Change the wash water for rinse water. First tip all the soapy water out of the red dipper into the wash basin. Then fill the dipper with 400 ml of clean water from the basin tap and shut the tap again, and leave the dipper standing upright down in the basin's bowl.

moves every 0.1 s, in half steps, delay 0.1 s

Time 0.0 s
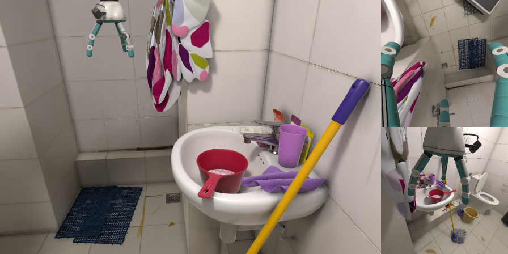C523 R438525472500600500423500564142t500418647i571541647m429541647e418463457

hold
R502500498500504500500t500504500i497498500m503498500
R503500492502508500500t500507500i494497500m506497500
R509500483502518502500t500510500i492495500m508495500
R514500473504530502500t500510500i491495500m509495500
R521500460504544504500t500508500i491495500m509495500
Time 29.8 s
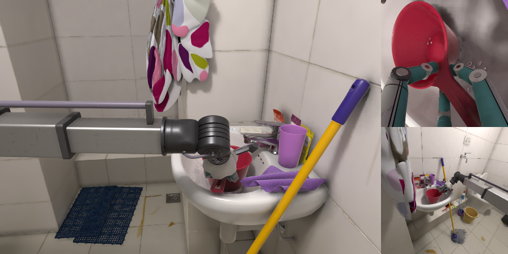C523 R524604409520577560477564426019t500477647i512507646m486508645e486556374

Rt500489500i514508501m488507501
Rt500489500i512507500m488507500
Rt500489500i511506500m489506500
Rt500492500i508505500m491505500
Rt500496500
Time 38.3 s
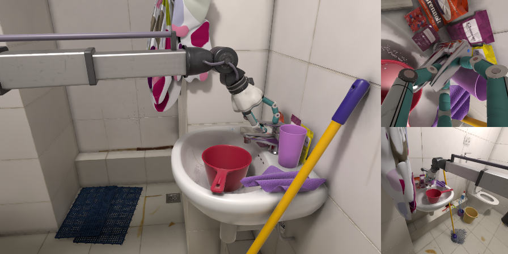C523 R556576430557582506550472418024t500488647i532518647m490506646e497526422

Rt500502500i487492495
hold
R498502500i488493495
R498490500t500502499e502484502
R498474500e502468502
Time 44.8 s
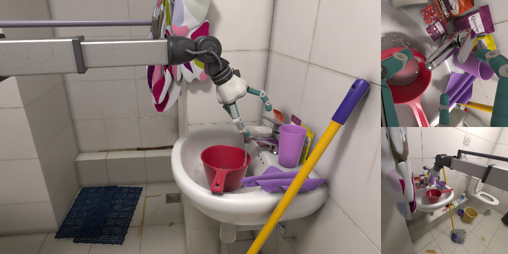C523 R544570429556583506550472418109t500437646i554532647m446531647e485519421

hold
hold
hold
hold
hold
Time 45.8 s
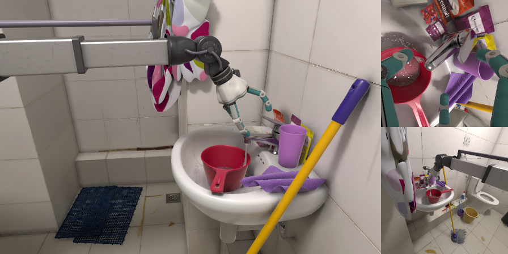C523 R544570429556583506550472418109t500437646i554532647m446531647e485519421

hold
hold
hold
hold
hold
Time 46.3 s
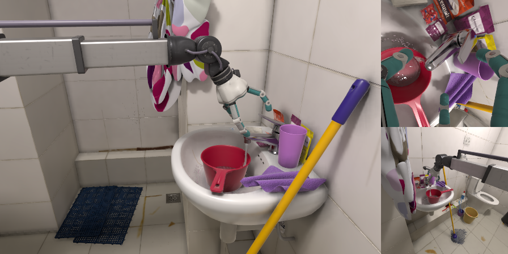C523 R544570429556583506550472418109t500437646i554532647m446531647e485519421

hold
hold
hold
hold
hold
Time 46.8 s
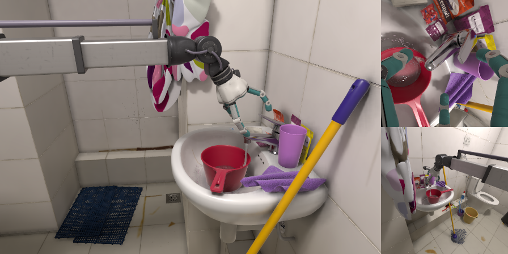C523 R544570429556583506550472418109t500437646i554532647m446531647e485519421

hold
hold
hold
hold
hold
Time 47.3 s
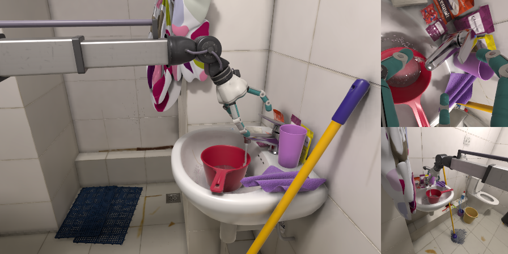C523 R544570429556583506550472418109t500437646i554532647m446531647e485519421

hold
hold
hold
hold
hold
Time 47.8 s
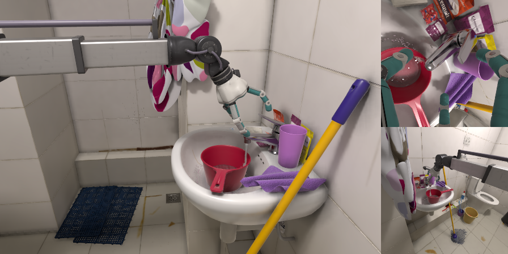C523 R544570429556583506550472418109t500437646i554532647m446531647e485519421

hold
hold
hold
hold
hold
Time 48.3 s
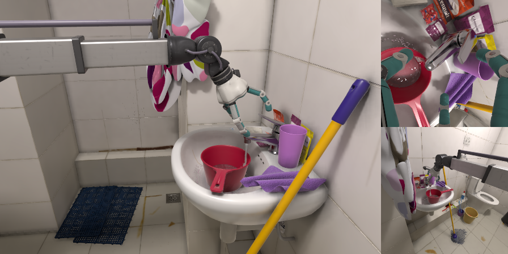C523 R544570429556583506550472418109t500437646i554532647m446531647e485519421

hold
hold
hold
hold
hold
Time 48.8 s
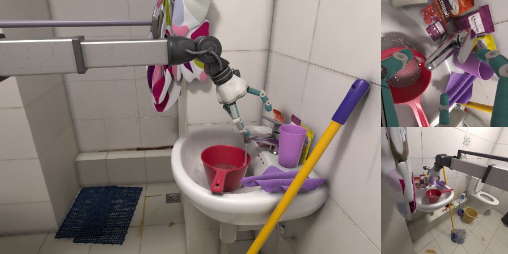C523 R544570429556583506550472418109t500437646i554532647m446531647e485519421

hold
hold
hold
hold
hold
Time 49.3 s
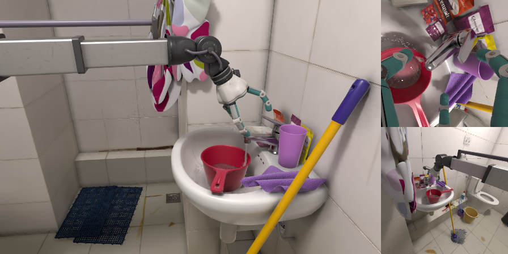C523 R544570429556583506550472418109t500437646i554532647m446531647e485519421

hold
hold
hold
hold
hold
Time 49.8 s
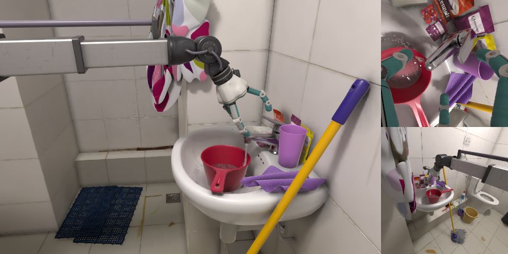C523 R544570429556583506550472418109t500437646i554532647m446531647e485519421

hold
hold
hold
hold
hold
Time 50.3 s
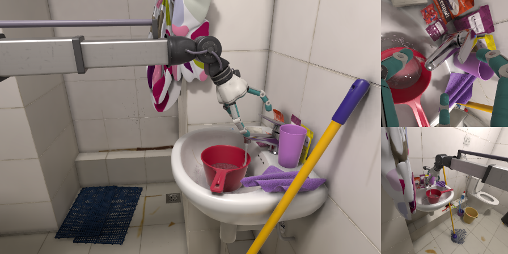C523 R544570429556583506550472418109t500437646i554532647m446531647e485519421

hold
R500502500
R500512500e498512500
R500528500e498530500
R500544500e502540502
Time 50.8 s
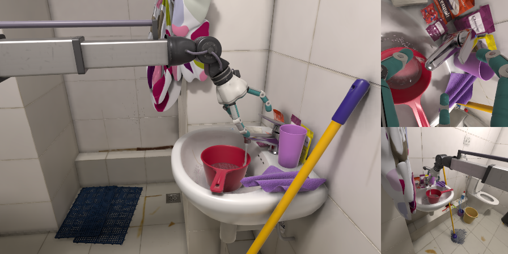C523 R544571429556583506550472418109t500437646i554532647m446531647e485521421

R500550500e502548502
R500546500e498546500
R500532500e500532500
Ri496497501
hold
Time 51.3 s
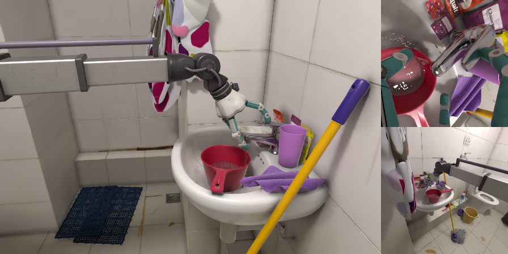C523 R544581429557582506550472418113t500437646i560535645m446531647e485530420

Ri492495502
Ri491495502
Ri491494502
R502502500i490494502
R502492500i489493502e504488502
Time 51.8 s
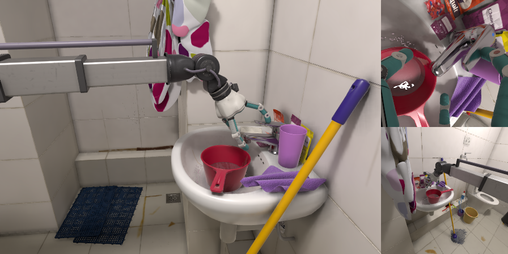C523 R544580429557582506550472418112t500437646i559534646m446531647e485530420

R500474500i489493502e504470502
R500456500i490494501e500458502
R500442500i496498500e496452500
R500440500i504502499e494452501
R500444500i506504499e496452500
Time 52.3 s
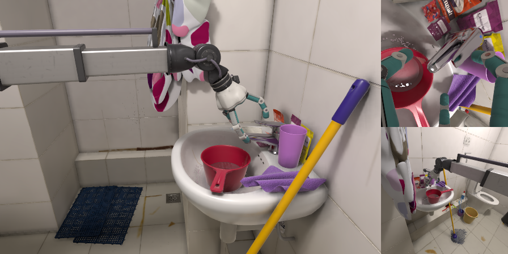C523 R544571429557582506550472418104t500437647i548528647m446531647e484520420

R500452500e502454502
R500468500i503502500e506464501
hold
hold
hold
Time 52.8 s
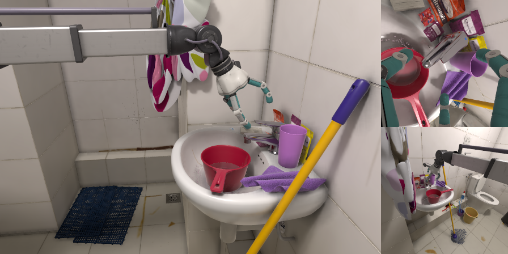C523 R544563429556583506550472418109t500437646i554531647m446531647e485513421

hold
hold
R490500499t500497500i502501500m497502500
R478500496t500493500i505503500m494503500
R453500490t500491500i508505500m492505500
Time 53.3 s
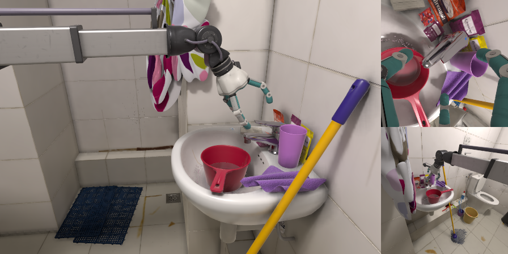C523 R543564429556583506550472418112t500436647i555532647m444532647e483513420

R434500484t500490500i509505500m491505500
R414500479t500491501i510506500m490506500
R404500478t500493501i509505500m491505500
R400500479t500494500m495503500
R402500479
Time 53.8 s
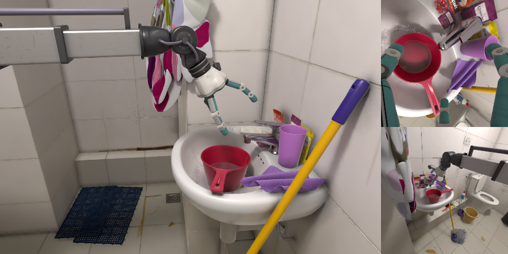C523 R523564425556583506550472418142t500421647i570541647m429541647e462513415

R410500480
R422500481
R445500487
R465502491
R484502497
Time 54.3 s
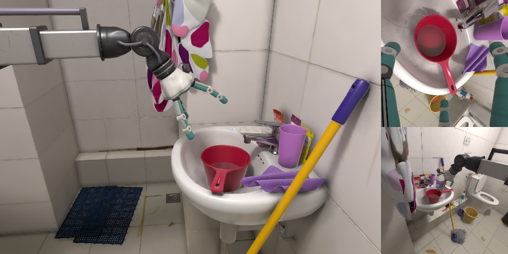C523 R504563420556583506550472418142t500418647i571541647m429541647e444513411

hold
hold
hold
hold
hold
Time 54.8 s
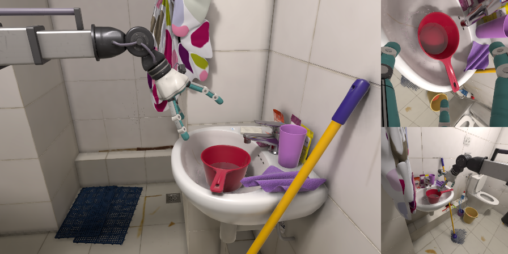C523 R503564420556583506550472418142t500418647i571541647m429541647e444513411

hold
hold
hold
hold
hold
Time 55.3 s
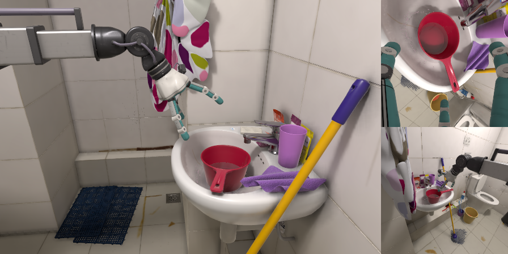C523 R503564420555583506550472418142t500418647i571541647m429541647e444513411

hold
hold
hold
hold
hold
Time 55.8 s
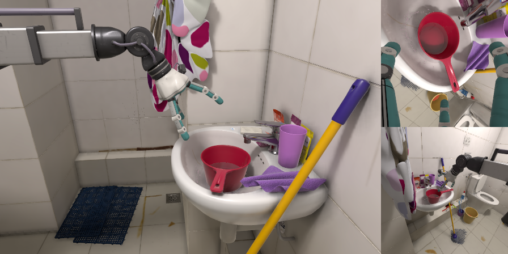C523 R503564420555583506550472418142t500418647i571541647m429541647e444513411

done
